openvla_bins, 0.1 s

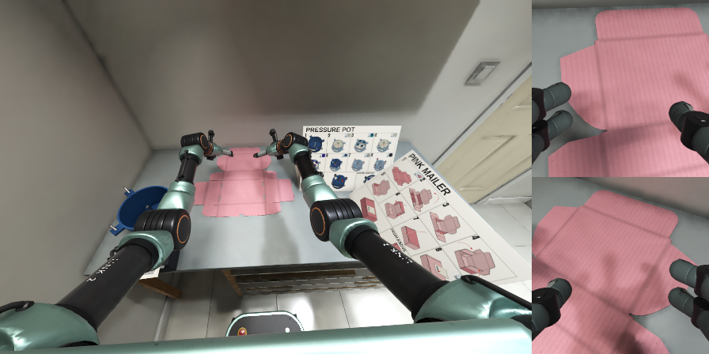R -11 -118 850, -50 2 86, 80 -37 47, 72, tips 0 -46 146, 12 44 147, -12 44 146. L -211 -108 857, 17 5 98, 98 5 -17, 72, tips 0 45 145, 12 -44 146, -12 -44 147. Base. Head -3 48. Camera 1483, 0 -67 -75

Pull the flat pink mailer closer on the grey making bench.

128 133 133 128 128 128 148 128 128 128 128 128 128 128 128 128 128 133 133 128 128 128 147 128 128 128 128 128 128 128 128 128 128 128 128 128 128
